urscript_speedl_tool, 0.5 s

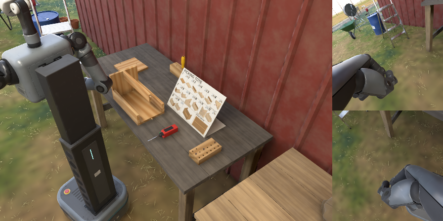R -829 1104 1486, -79 55 -27, 36 77 52, 0, tips 38 64 102, 25 43 64, 6 40 65, -13 37 60. L -1216 1174 1163, 24 97 6, 29 -1 -96, 0, tips 38 -63 102, 25 -42 64, 6 -40 65, -13 -37 59. Base. Camera 2048, -1 66 76, 100 1 0

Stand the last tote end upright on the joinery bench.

speedl(in_tool([0.000, 0.001, -0.002, 0.00, 0.00, 0.00]), a=5) # right
rq_move(255) # right
set_thumb([0.000, 0.000, 0.000]) # right
set_index([0.000, 0.000, 0.000]) # right
set_middle([0.000, 0.000, 0.000]) # right
set_ring([0.000, 0.000, 0.000]) # right
speedl(in_tool([0.001, -0.003, 0.000, 0.00, 0.00, 0.01]), a=5) # left
rq_move(255) # left
set_thumb([0.000, 0.000, 0.000]) # left
set_index([0.000, 0.000, 0.000]) # left
set_middle([0.000, 0.000, 0.000]) # left
set_ring([0.000, 0.000, 0.000]) # left
set_base([0.170, -0.017, -0.416])
